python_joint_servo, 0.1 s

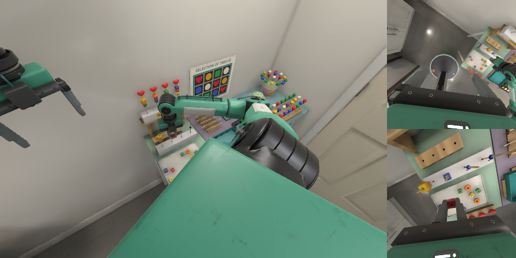R joints 23 60 -33 114 62 -95 71, 476 -387 172, 0 0 -100, -56 -83 0, 20. L joints 111 11 -86 94 -69 96 -95, 498 -58 526, 0 0 -100, 0 -100 0, 110. Torso joints 766. Camera 102 -65 775, 39 -53 -75, -80 -59 0
right.servo_j([0.397, 1.054, -0.575, 1.986, 1.089, -1.650, 1.240])
right.gripper.move(0.020)
left.servo_j([1.935, 0.194, -1.502, 1.637, -1.204, 1.681, -1.666])
left.gripper.move(0.110)
torso.move(0.766)

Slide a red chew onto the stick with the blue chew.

right.servo_j([0.512, 1.053, -0.577, 1.911, 1.139, -1.710, 1.022])
right.gripper.move(0.018)
